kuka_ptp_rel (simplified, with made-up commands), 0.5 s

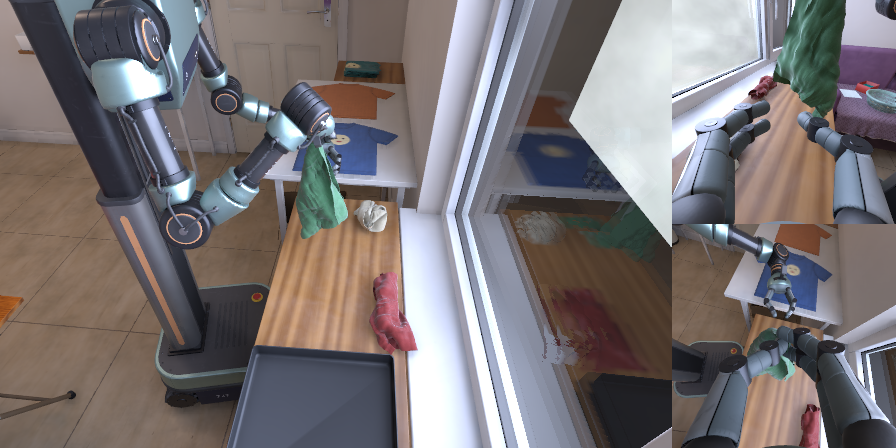R joints 4 15 131 65 -102 31, 404 -99 392, 16 74 -65, 98 -2 22, 0, tips 0 -2 144, 12 0 146, -12 3 147. L joints 9 9 61 90 -89 -20, 444 90 170, 5 -98 -18, -100 -5 0, 30, tips 0 24 146, 12 -23 147, -12 -23 147. Torso joints 826. Base. Camera 328 -932 846, 11 74 -66, 99 -14 1

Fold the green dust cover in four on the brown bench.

R: PTP_REL {A1 0.83, A2 -0.15, A3 -0.24, A4 -0.12, A5 -1.46, A6 -15.87}
L: GRIP(30.2)
